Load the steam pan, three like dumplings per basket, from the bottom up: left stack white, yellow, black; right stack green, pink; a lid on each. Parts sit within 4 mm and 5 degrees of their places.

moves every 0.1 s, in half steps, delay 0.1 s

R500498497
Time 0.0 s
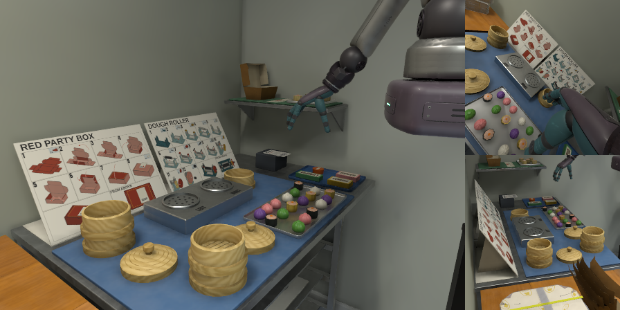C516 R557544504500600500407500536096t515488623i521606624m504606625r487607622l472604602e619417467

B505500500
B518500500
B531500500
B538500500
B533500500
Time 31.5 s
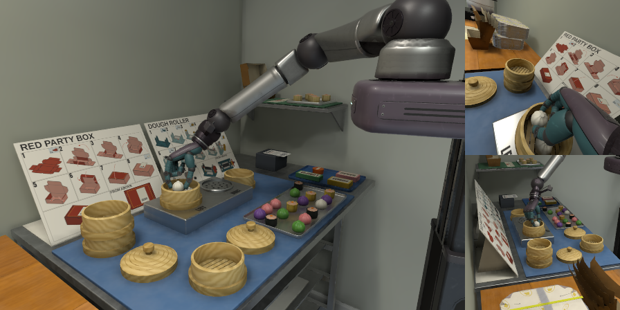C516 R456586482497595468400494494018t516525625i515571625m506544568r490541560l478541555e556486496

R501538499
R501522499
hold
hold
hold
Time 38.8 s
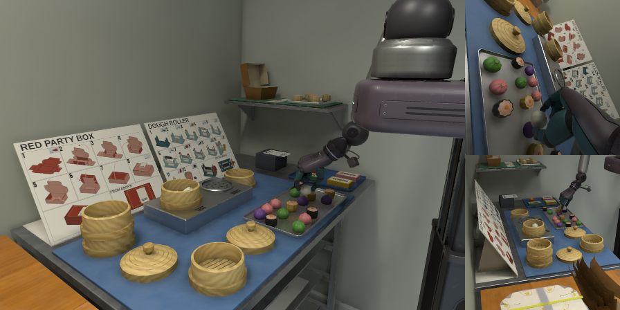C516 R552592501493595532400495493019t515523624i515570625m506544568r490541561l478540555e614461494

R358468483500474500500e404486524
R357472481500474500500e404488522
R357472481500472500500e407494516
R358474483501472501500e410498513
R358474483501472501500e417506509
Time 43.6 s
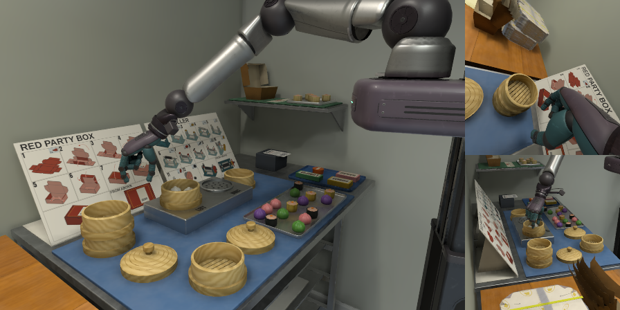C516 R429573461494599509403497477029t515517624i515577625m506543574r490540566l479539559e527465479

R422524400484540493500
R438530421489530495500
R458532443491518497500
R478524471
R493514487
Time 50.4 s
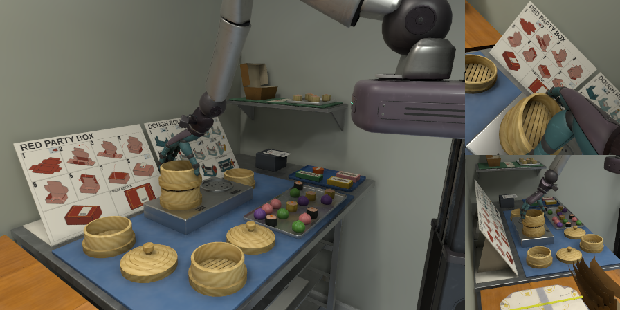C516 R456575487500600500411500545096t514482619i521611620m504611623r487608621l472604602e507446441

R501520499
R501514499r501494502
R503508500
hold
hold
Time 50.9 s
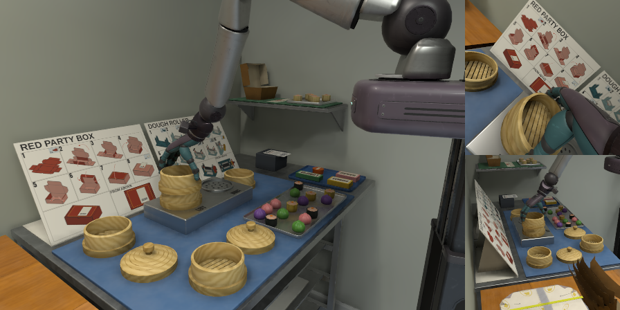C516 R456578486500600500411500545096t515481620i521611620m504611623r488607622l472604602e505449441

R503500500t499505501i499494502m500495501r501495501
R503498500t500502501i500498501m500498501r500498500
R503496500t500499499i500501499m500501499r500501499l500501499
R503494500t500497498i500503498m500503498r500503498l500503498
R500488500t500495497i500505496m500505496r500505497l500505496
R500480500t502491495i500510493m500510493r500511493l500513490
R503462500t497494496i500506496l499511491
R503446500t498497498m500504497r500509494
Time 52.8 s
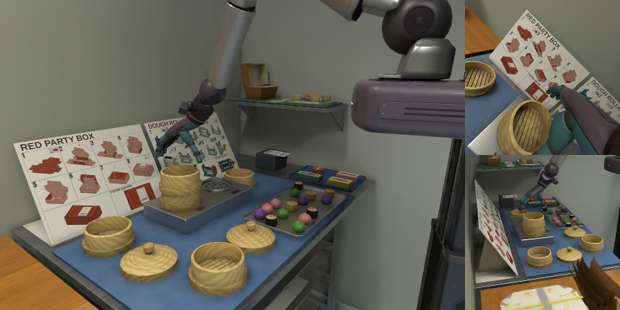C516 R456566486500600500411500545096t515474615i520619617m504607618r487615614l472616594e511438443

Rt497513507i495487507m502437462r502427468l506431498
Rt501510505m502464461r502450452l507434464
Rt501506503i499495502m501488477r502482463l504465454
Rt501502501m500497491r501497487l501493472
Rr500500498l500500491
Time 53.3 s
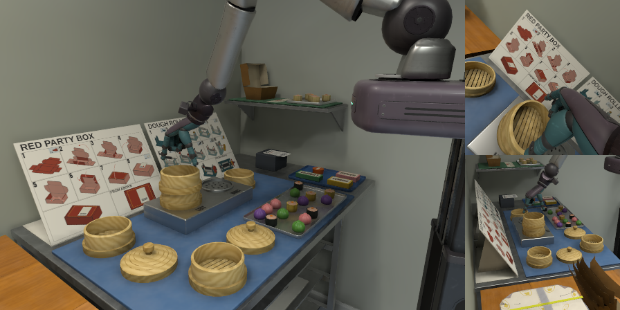C516 R456566486500600500411500545073t515487623i515606624m506544576r490541569l478539565e511438443

R504498501t500507502i500495502m500500499r500500497l501500497
R520492505500502500500t500512502i500489502
R543488513501504499500t500511501i500489501
R577492521504508499500t500510500i500488500
R604504531506512497500t500508499i500490499
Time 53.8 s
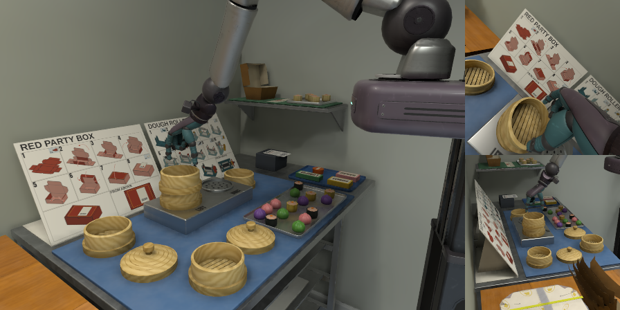C516 R459565488500600500411500546054t515500625i515593626m506543575r490540566l479539559e512437443

R624518536507518496500t500510500i500489500e480514466
R629526539510522496500t500511500i500489500
R632530539511524494500t500510500i500495500
R631532540511526494500t500502500i500496500
R632532539511526494500t500502500
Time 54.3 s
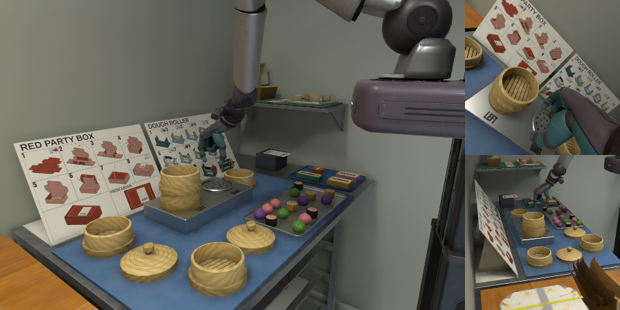C516 R484569495504600506418500558031t515515625i516579625m506543575r490540566l479539559e508440437

R632534541511526494500t500500499i500497500
R632534539511526494500t500506499i500493499m500500498r500500498l500500499
R632536539511526491500t500502500i500498500m500500499r500500499l500501500e479568510
R632536539511526491500i500502500m500500501l500500501e483574517
R631536540511524491500m500500501r500500501l500500501e486578523
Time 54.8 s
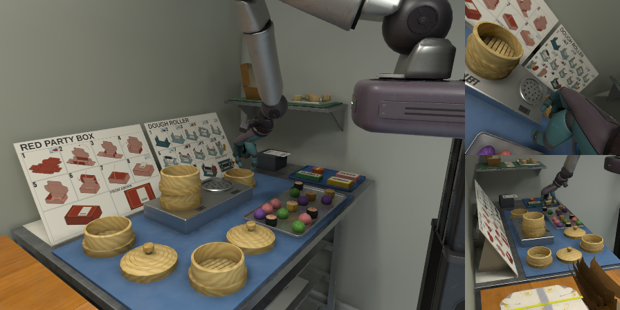C516 R511576503510599512430498572026t515518624i516574625m506543573r490540565l479539559e504451437

R631536540511524494500t500499500
R629536539511524494500
R631538537511526494500
R629538539511526494500
R629542539511526494500
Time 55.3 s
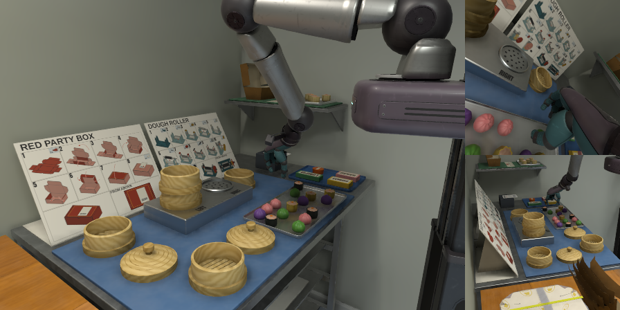C516 R540585512518597518446495584028t515517624i516577625m506543574r490540566l479539560e503470447

R625548537511524494500e521592551
R621560536510522493500e526602548
R611568532508520494500e532604545
R585576524507514496500e532600533
R555574515504508499500e527586521
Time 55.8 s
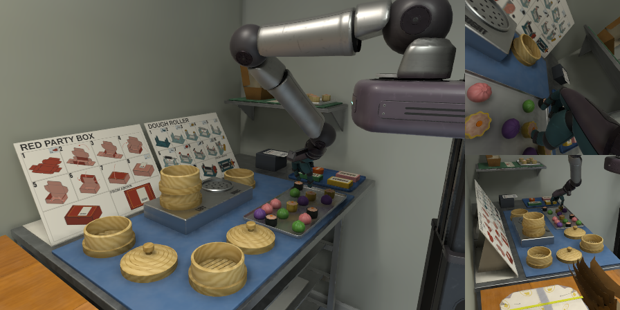C516 R562595519524595520458492590029t515517624i516577625m506543574r490540566l479539560e507485455

R527566507
R513552501
R504532499
hold
hold
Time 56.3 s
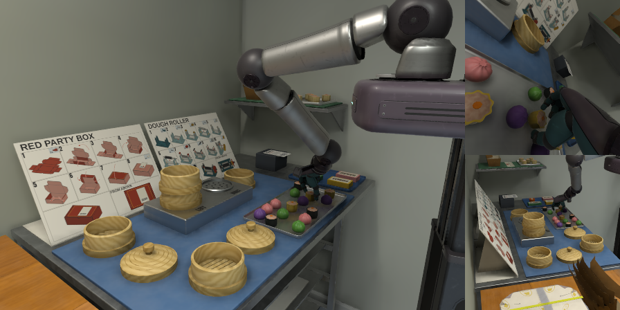C516 R567607521525595521460491591029t515517624i516577625m506543574r490540566l479539560e512499458

hold
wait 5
R500500500t500505500i499496500
hold
Rt500505500i500496500
Rt500504500i500496500
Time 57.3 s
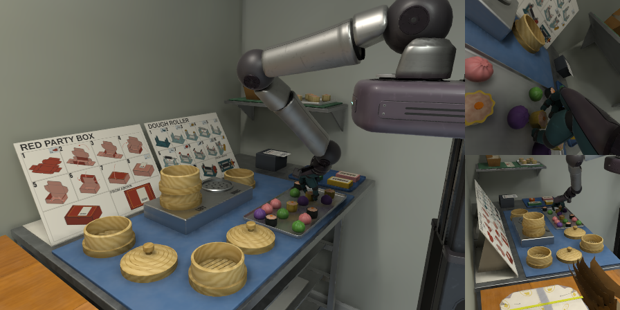C516 R567607521525595521460491591022t515521624i515573625m506543574r490540566l479539560e512499458

Rt500504500i500496500
Rt500499500i500500501
Rt500503499i500496499m500500499r500500499l500500499
Rm500500497r500500497l500500497
Rt500505499i500495499m500500497
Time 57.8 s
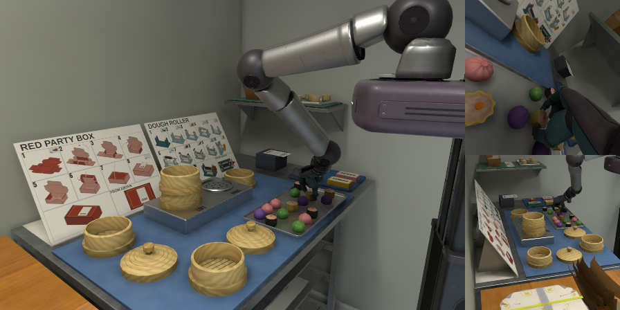C516 R567607521525595521460491591020t515522624i515571625m506543573r490540566l478539559e512499458

Rm500500497r500500497l501500497
R501492499m500500497r500501498l501501498
R501478499r500501498
R490456496
R473432491500502500500
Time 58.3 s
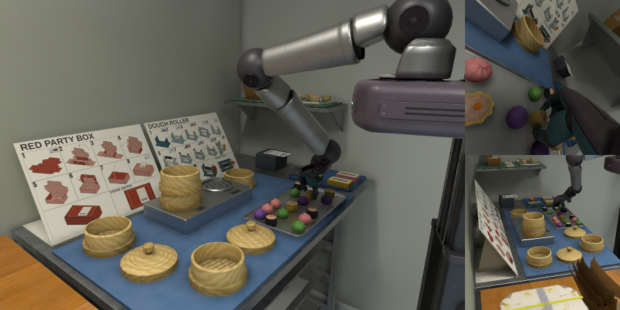C516 R567605521525595521460491591019t515523624i515571625m506543569r490541561l479540555e512499458

R445416483500504500500
R417412473500506500500
R395418465500508500500e447394408
R382426461500510500500
R375434460500510500500
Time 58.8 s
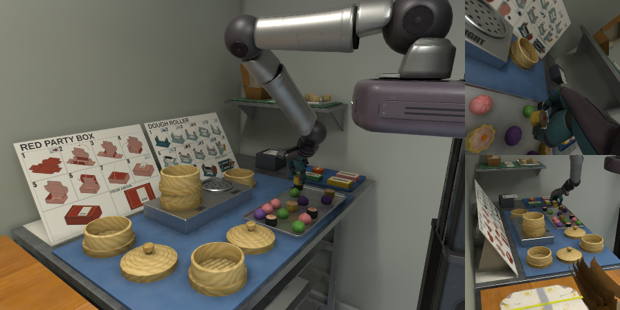C516 R553589517526594520463490592018t515524624i515570625m506543569r490541561l479540555e504481450

R372440460500510500500
R371442461500510500500
R371444461500510500500
R369444460500510500500
R369444460500510500500
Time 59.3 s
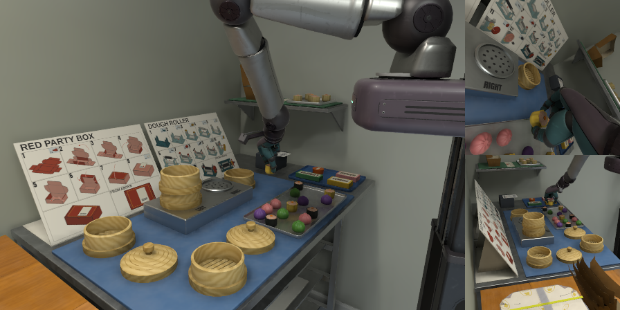C516 R524576508527594519470490595018t515524624i515570625m506543569r490541561l479540555e497463420

R369444460499510501500
R369446460499510501500
R371446461500510500500
R371446461500508500500
R368448461500508500500
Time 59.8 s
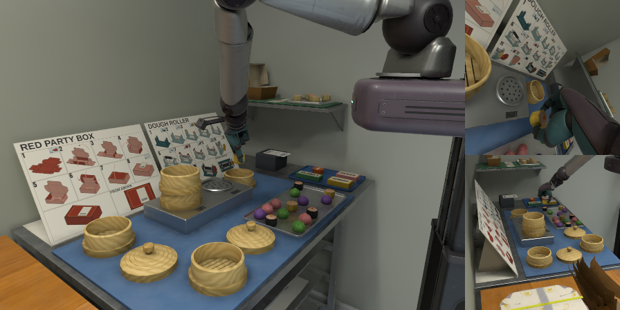C516 R499566501528595516477490597018t515524624i515570625m506543569r490541561l479540555e498461401

R368454461500510500500e509518450
R366468460500510500500e504528470
R368486461500510500500e497544489
R382522467500508500500e493566502
R412566473e490586513
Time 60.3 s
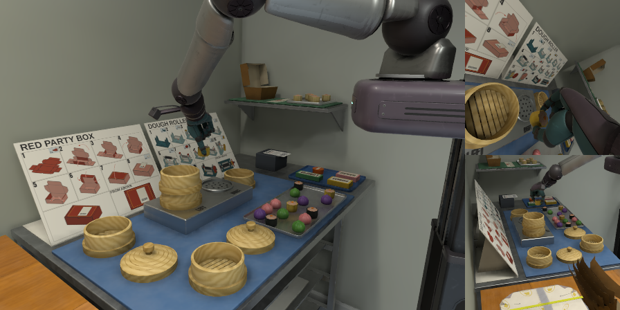C516 R471559492529595515483490598018t515524624i515570625m506543569r490541561l479540555e500466391

R447594485
R477594492
R493580499
R500560500
R501542501
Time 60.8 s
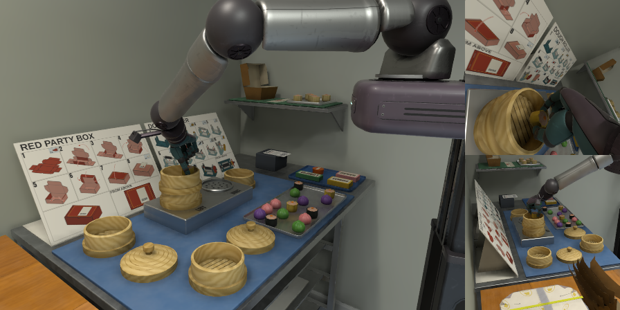C516 R462576490530594514485490598018t515524624i515570625m506543569r490541561l479540555e498482394

hold
hold
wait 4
R504498501
hold
hold
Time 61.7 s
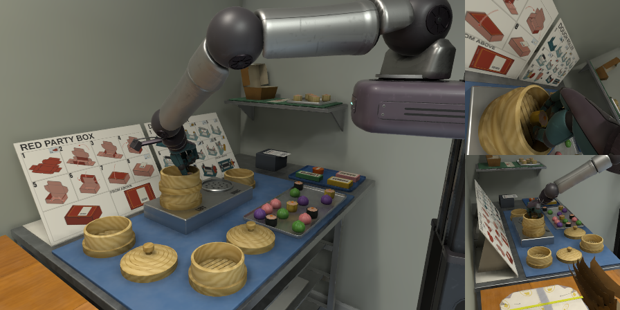C516 R462580490529595514485490598018t515524624i515570625m506543569r490541561l479540555e499486395

R503498503
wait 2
Rt499502500i500498500
R503496500t500499500i500499500
R503494500t500498500i500502500
R503490500t500496500i500504500
R503474500t500496500i500505500
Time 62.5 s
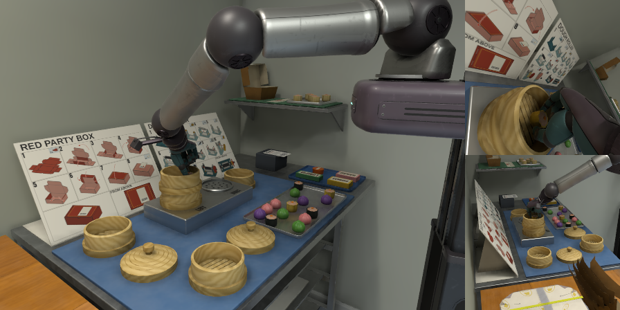C516 R462580490529595514485490598019t515523624i515571625m506543568r490541561l479540555e498486395

R504452501t500496500i500504500m500500502r500500501l500500501
R519420507499498501500m500500504r500500502l500500502
R540402513497496503500t500498500m500500504r500499503
R575410523495490509500i500501500m500500503r500499503l500500502
R608438532492486511500r500500502
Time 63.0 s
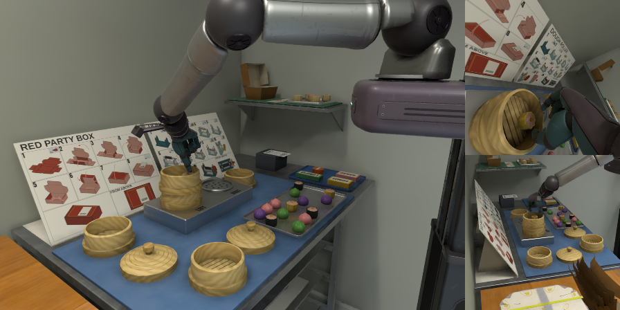C516 R464569491529595514484491598027t515518624i515576625m506543572r490541563l479540557e499476393

R634472540490482516500
R644498544489478517500r500500501l500499501
R645516543489476517500m500501501
R644526541489476517500
R641530541490476519500
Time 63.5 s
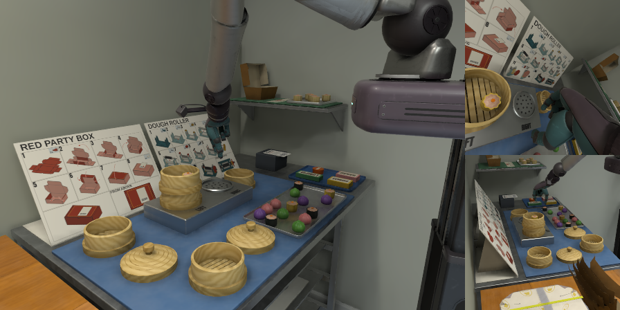C516 R488563498517598510472495596028t515517624i515577625m506543574r490540566l478539559e501450407

R639532540489476520500
R637532540489476520500
R637532540488476521500
R638534541488476521500e621508697
R641534541488476521500
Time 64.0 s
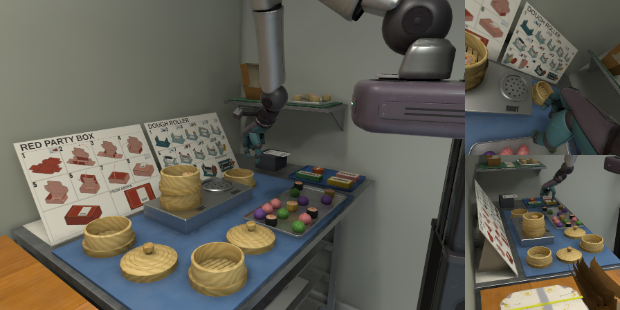C516 R519570507503600504455498589028t515517624i515577625m506544574r490540566l478539559e521437459

R641536541488478521500
R641538541488478521500
R642538540488478519500
R642538540488476519500
R642538540488476519500e636568584
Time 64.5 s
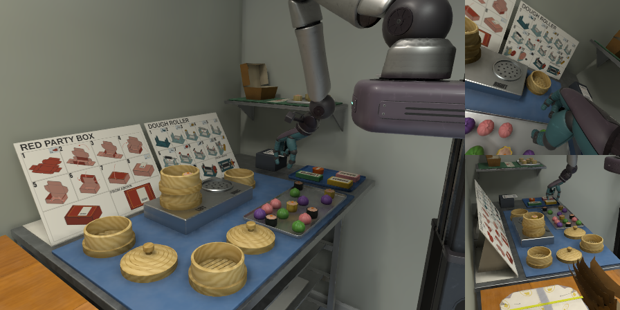C516 R546578516489599495442497581028t515517624i515577625m506544574r490540566l478539559e549446487

R641540538488476519500e623578568
R639546537488476519500
R636552534489476517500
R629566533490480516500
R614578529493484513500
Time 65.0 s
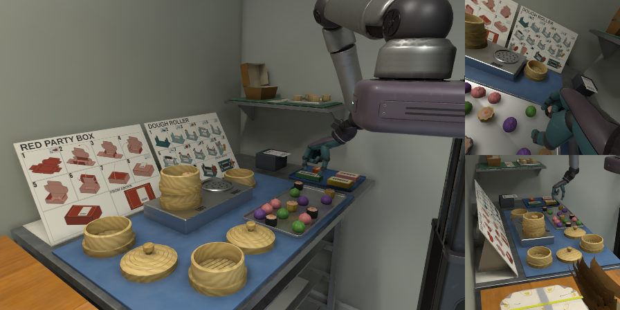C516 R571586523478596485430495572028t515517624i515577625m506544574r490540566l478539559e569460498

R580586518
R547586509
R517574503
R506558500500500500500
R500534500
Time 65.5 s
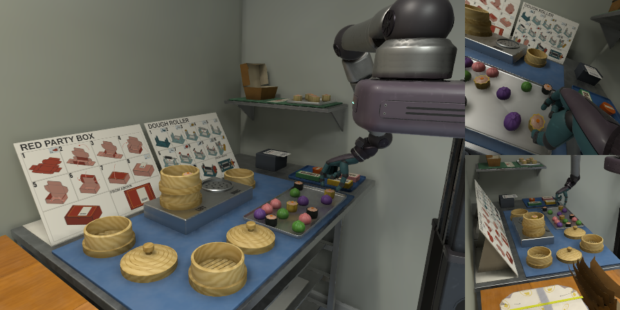C516 R587604527474594480426494567028t515517624i515577625m506544574r490540566l478539559e585483501

hold
hold
hold
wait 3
R499498496
hold
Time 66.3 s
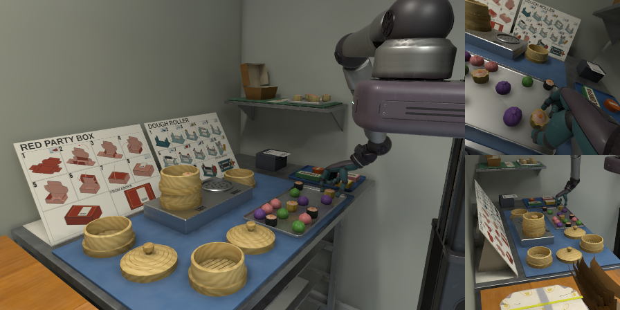C516 R587607528474594480426494567028t515517624i515577625m506544574r490540566l478539559e585485500

hold
hold
hold
Rt500505500i500495500
hold
Ri500495500
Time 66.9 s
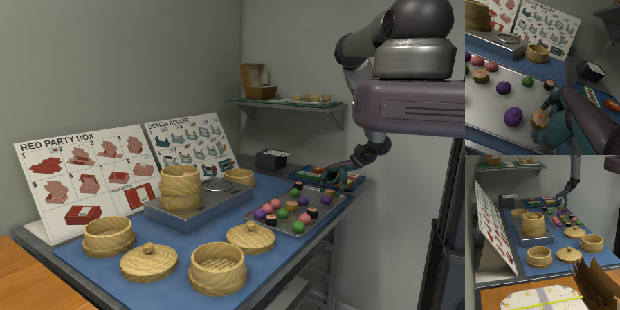C516 R587607527474594480426494567023t515521624i515574625m506544574r490540566l478539559e585485501

Rt500503500i500495500
Rt500503500i500495500
Rt500499500i500499500
Rt501503499i501496499m500500498r500500499l501500499
Rm500500497r500500497l501500498
Rt500505499i500495499m500500497l501500497
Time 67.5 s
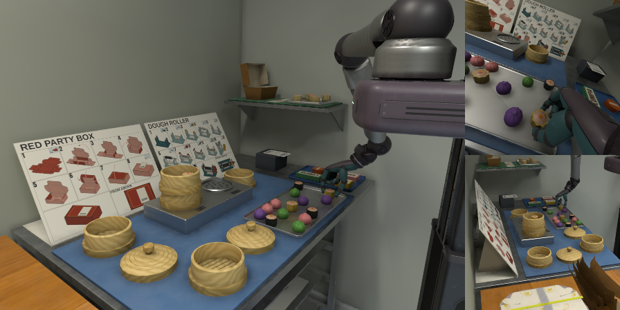C516 R587607527474594480426494567020t515522624i515570625m506544573r490540565l479539559e585485501

Rt500505500m500500497r500500497
R499492499m500500497r500501498l500501498
R499478499
R487458493500498500500
R469434486500496500500
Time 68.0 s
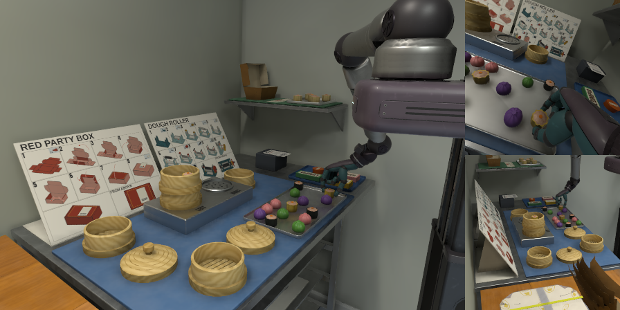C516 R586606527474594480426494567019t515523624i515569625m506544569r490541562l479540555e585484501

R439422477500492500500
R409422468500486500500
R386432460500482500500
R375442457500478500500
R369450454500476500500
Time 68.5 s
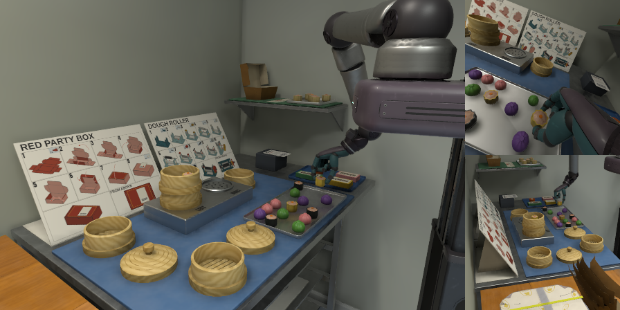C516 R574592523476595479422494562018t515523624i515569625m506544569r490541562l479540555e574469500

R368456453500474500500
R366458452500474500500
R366460452499474501500
R366460452499474501500
R369462452499476501500
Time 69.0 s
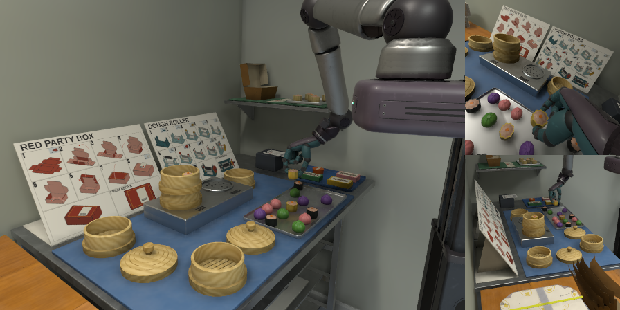C516 R544582513480595474411494545018t515524624i515569625m506544569r490541562l479540555e552456492

R368462453500476500500
R369462452500476500500
R366460452501474501500
R366462452500474500500
R366462452500474500500
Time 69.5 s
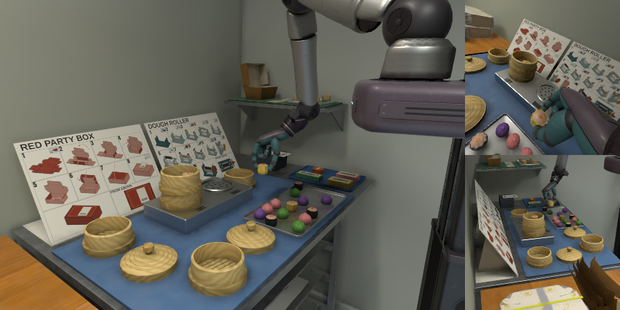C516 R517575503485595471405494529018t515524624i515569625m506544569r490541562l479540555e537447481

R368462453500476500500
R369462452501476501500
R368460453500476503500
R366462452499476501500
R365466453500476500500
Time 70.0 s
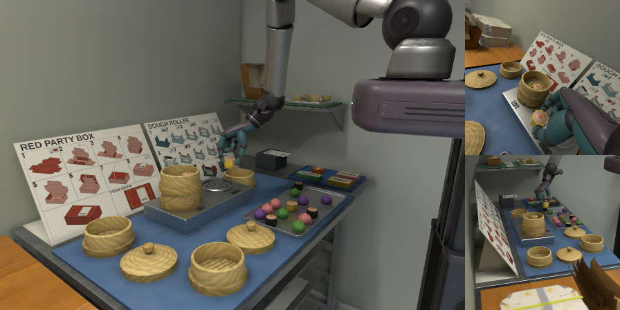C516 R489567494490595469401494512018t515524624i515569625m506544569r490541562l479540555e526443470

R365472453500476500500
R363480452501478501500
R377506454501482501500
R400542462501488501500
R433568474
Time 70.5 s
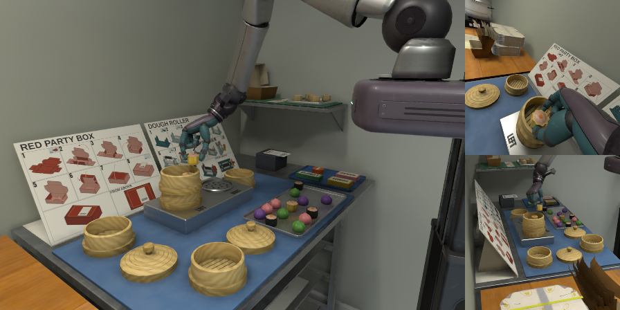C516 R462564485495595468400494496018t515524624i515569625m506544569r490541562l479540555e516448461

R464574485
R486566495
R499554499
R503538500
R503520500
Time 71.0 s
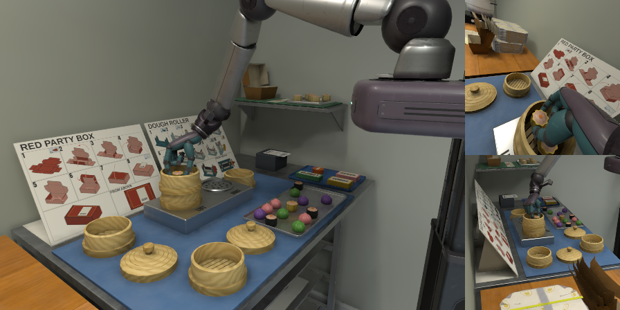C516 R456578482496595468400494495018t515524624i515569625m506544569r490541562l479540555e513460462

R501508499
R500500500500500500500t500504499r499500499
hold
hold
hold
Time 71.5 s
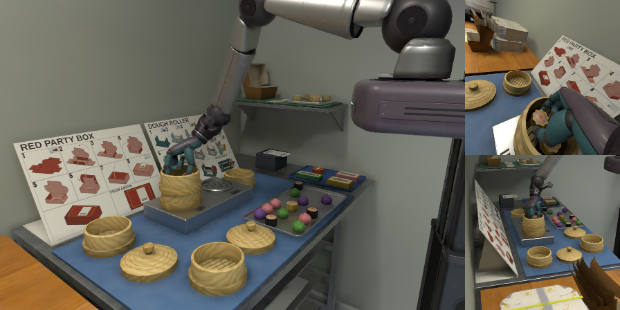C516 R456580482496595468400494495017t515524624i515569625m506544569r490541561l479540555e513461462

hold
hold
R504498499
hold
hold
R503498500
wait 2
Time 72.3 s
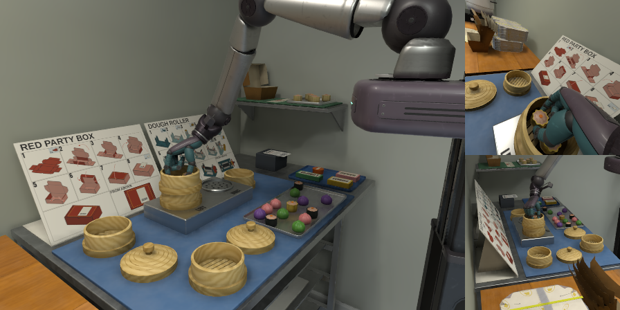C516 R456580482496595468400494495017t515524624i515569625m506544569r490541561l479540555e513461462

Rt500502500i501498500
R503496500t500499500i500500501
Rt500498500i500502500
R501490499t500496500i500504500e504494504
R501474499t500494500i500506499m500500501r500500501l500500501
R506452500i500505500m500500503r500500502l500499502
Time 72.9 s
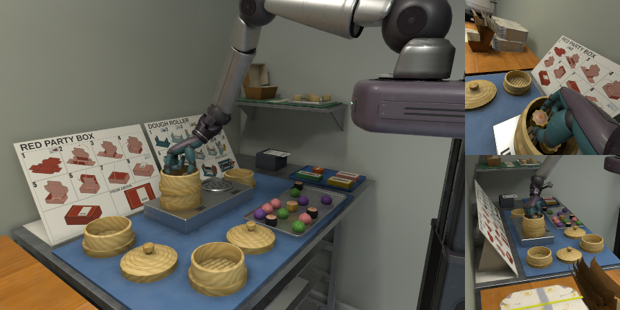C516 R456579482496595468400494495022t515521624i515572626m506544569r490541561l479540555e513460462

R520424502m500500504r500499503l500499503
R543410505503500500500m500500504r500500502
R578428511511498500500r500500502
R612462516518498501500r500500502l501500502
R635496519524498501500
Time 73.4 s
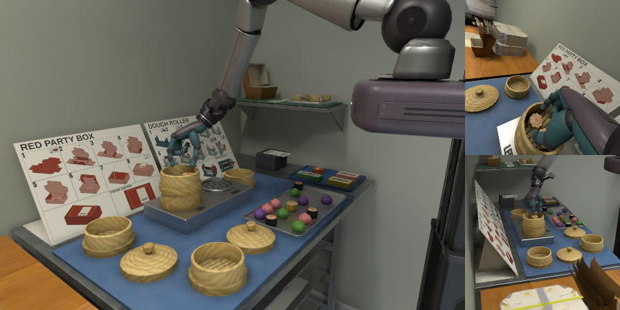C516 R461566483495595470400493494028t515517624i515576626m506544573r490540564l478539558e516447461

R642516520526500502500
R643528519527500501500
R642534517527498501500
R642538517528498499500
R640540519528498499500
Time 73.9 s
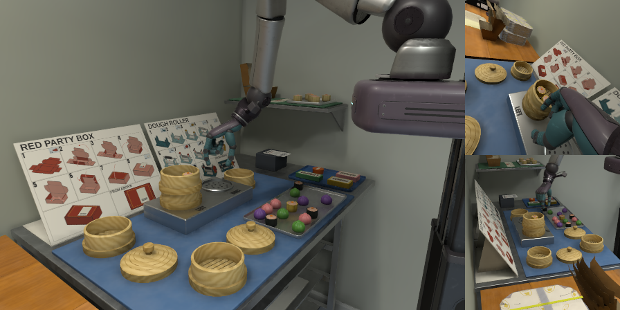C516 R492569488494599489401493492028t515517624i515576626m506544574r490540566l479539560e526439467

R640540519528498499500
R640540519527498501500
R639542517527498501500
R639546517527500501500
R636552517530500501500
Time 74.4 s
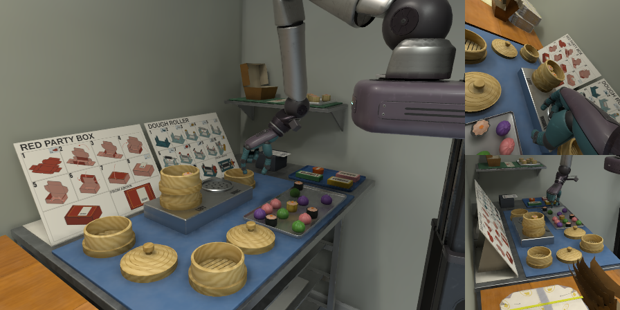C516 R517577493494600507401494491028t515517624i515576626m506544574r490540566l479539560e531444475

R632560516528500502500
R619578515524498501500
R599592512518498501500
R565600507
R534596502506500500500
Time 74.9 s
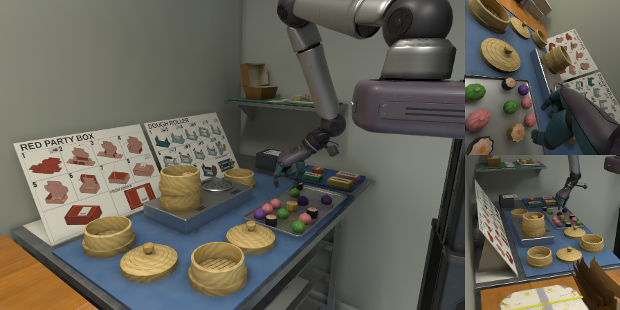C516 R543591497493597524401495489028t515517624i515576626m506544574r490540566l479539560e540461487

R513580498
R504558499
R501534499
hold
hold
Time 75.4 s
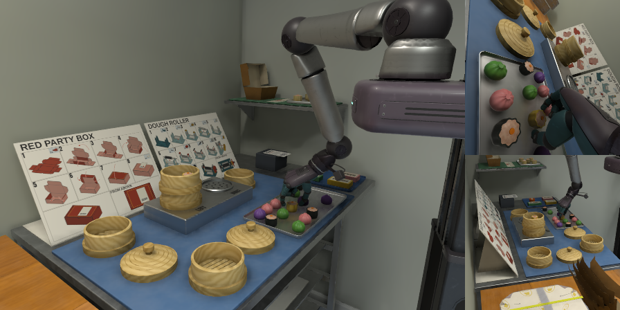C516 R547606498493596526401495489028t515517624i515576626m506544574r490540566l479539560e544477491

hold
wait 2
Rt501505500i500495500
hold
Rt500504500i500495500
Rt500504500i500495500
